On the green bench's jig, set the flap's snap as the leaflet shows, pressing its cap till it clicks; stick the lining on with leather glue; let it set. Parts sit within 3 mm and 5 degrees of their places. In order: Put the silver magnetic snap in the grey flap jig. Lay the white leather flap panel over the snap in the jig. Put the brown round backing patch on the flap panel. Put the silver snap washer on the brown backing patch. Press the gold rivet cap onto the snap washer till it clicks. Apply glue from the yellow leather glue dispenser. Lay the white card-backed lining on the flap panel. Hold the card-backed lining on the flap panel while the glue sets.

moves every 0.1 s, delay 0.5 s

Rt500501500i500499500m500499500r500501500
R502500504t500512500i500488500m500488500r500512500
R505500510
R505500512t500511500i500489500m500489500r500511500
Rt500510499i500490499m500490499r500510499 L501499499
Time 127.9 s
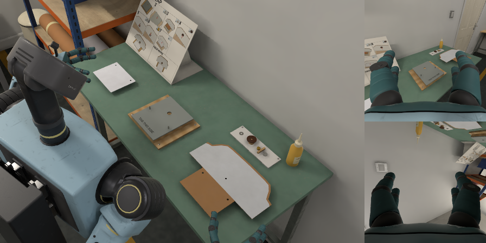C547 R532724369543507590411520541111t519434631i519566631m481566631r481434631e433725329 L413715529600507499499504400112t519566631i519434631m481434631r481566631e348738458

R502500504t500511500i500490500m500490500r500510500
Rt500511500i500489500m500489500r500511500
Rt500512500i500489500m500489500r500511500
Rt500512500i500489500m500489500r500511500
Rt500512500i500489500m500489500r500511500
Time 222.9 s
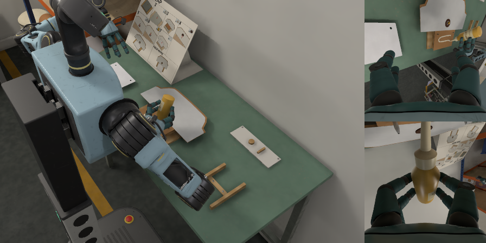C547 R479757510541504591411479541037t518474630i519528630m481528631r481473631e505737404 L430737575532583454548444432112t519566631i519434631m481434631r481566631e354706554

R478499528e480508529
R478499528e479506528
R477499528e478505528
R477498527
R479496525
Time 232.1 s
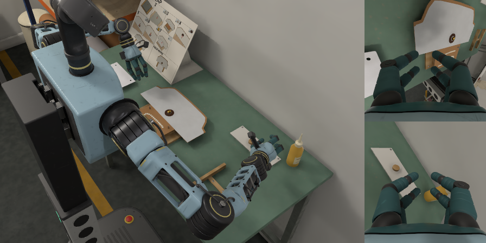C547 R573758469542540582575434494024t519479631i519520631m481519631r481480631e513703366 L453762568532583454548444432025t519520631i519479631m481480631r481520631e366706562

R475492511498488477500
R475492511499488478500
R476492511499488478500
R476492511500488478500
R477492511500488477500
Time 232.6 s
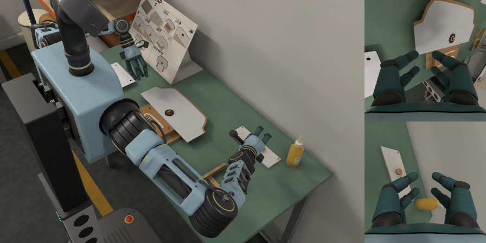C547 R563754474541533585550414510024t519479631i519520631m481520631r481480631e514700366 L453762568532583454548444432025t519520631i519479631m481480631r481520631e366706562

R477493511501488477500
R476494511501488477500
R476494510501488478500
R477495510501488478500
R478495510502487478500
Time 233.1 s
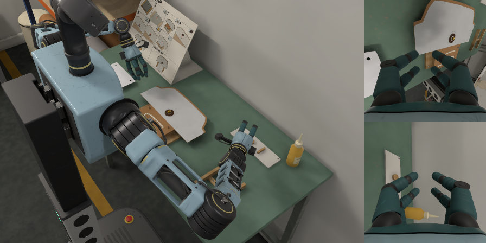C547 R554751479535523591519403517025t519479631i519520631m481520631r481480631e513701366 L453762568532583454548444432025t519520631i519479631m481480631r481520631e366706562

R478496510502487478500
R479496510503488479500
R484497507502491485500
hold
hold
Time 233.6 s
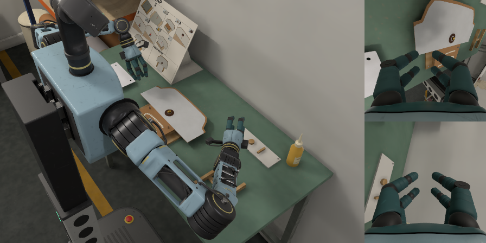C547 R545749484526513596486403517025t519479631i519520631m481520631r481480631e513704367 L453762568532583454548444432025t519520631i519479631m481480631r481520631e366706562

hold
hold
hold
hold
hold
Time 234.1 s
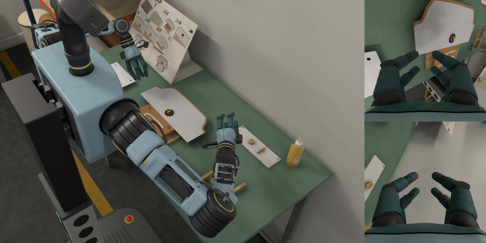C547 R540748487517507598466407513025t519479631i519520631m481520631r481480631e514705369 L453762568532583454548444432025t519520631i519479631m481480631r481520631e366706562

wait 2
R493499503501496493500
R487499506502492486500
R482498509503488481500
R480498509503487479500
R479498509504486479500
R479499509504486479500
R479499509504486479500
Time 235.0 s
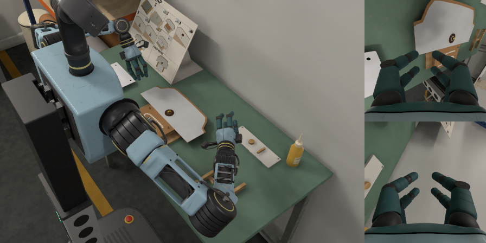C547 R538747488514506599460409511025t519479631i519520631m481520631r481480631e515706369 L453762568532583454548444432025t519520631i519479631m481480631r481520631e366706562

R480499510504486479500
R480499510504486479500
R480500509504486479500
R480500509504486479500
R480500509504486479500
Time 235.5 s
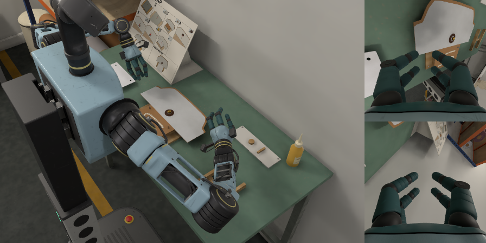C547 R530747492496500600434425497025t519479631i519520631m481520631r481480631e517707373 L453762568532583454548444432025t519520631i519479631m481480631r481520631e366706562

R480500510504486479500
R480501510503486479500
R480501510504486479500
R481502509504486479500
R481501509504485479500
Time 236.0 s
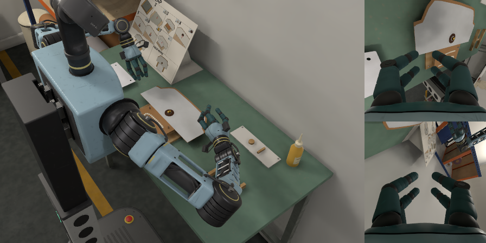C547 R522747497477499597418447480025t519479631i519520631m481520631r481480631e519709378 L453762568532583454548444432025t519520631i519479631m481480631r481520631e366706562

R481502509504485479500e511494519
R481502510504485479500e510495520
R480502510504486479500e510494520
R480502510503486479500e509494520
R480503509503486479500
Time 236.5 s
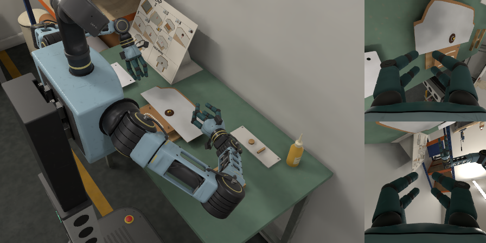C547 R514748501459504591412474461025t519479631i519520631m481520631r481480631e522709385 L453762568532583454548444432025t519520631i519479631m481480631r481520631e366706562

R480503509504486479500
R481503509504486479500
R481503510504486479500
R480503510504486478500
R480504510504486478500
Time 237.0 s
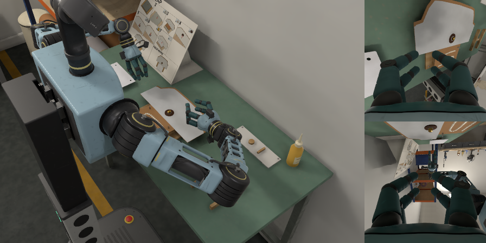C547 R506749505444514582418501443025t519479631i519520631m481520631r481480631e526707392 L453762568532583454548444432025t519520631i519479631m481480631r481520631e365706562

R480504509504486478500
R480504509504486478500
R480504509504487478500
R479504509504487479500
R479504509504487479500
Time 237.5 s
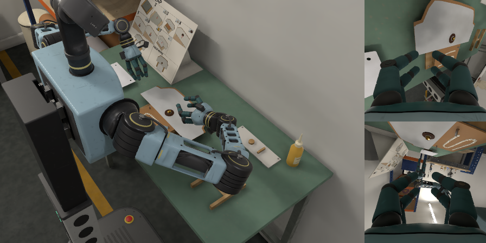C547 R498751509435528571434527429025t519479631i519520631m481520631r481480631e529705400 L453762568532583454548444432025t519520631i519479631m481480631r481520631e365706562

R480504509504487478500
R480504510505487478500
R480505509505487478500
R479505509505488478500
R479506509505488478500e499469535
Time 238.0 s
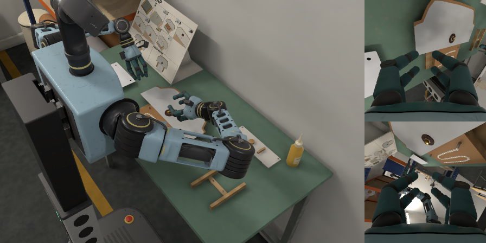C547 R490753514434545560459546421025t519479631i519520631m481520631r481480631e532700409 L453762568532583454548444432025t519520631i519479631m481480631r481520631e365706562

R479506509505488478500e496466539
R479506508505488477500e493463540
R479506508505488477500e488463543
R479505509505488477500e482457546
R478505509505488478500e473453552
